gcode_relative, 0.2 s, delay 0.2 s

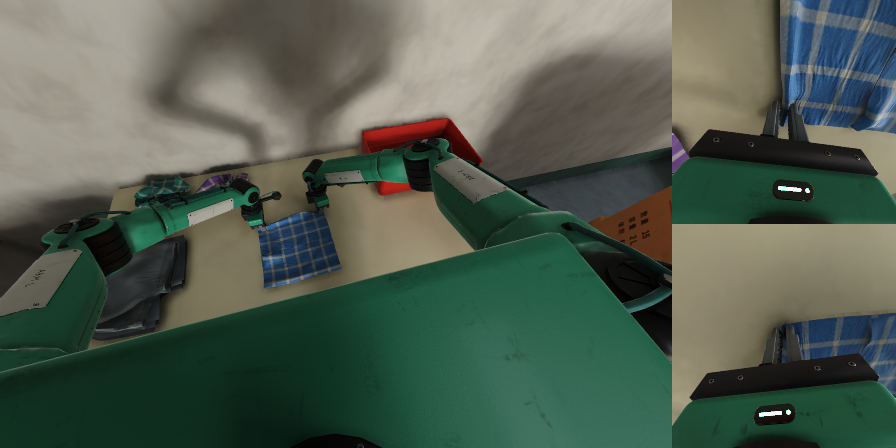R 638 -80 13, -4 0 -100, -99 -13 4, 8. L 615 154 13, -4 0 -100, -100 0 4, 13. Base. Head -14 60. Camera 120 -16 799, 48 -12 -87, -25 -97 0

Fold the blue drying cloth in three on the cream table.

T1 G91 G1 X-0.7 Y-0.1 Z0.0 A0.0 B0.0 C0.0 S8.3
T2 G91 G1 X-0.9 Y-0.4 Z0.0 A0.0 B0.0 C0.0 S6.3
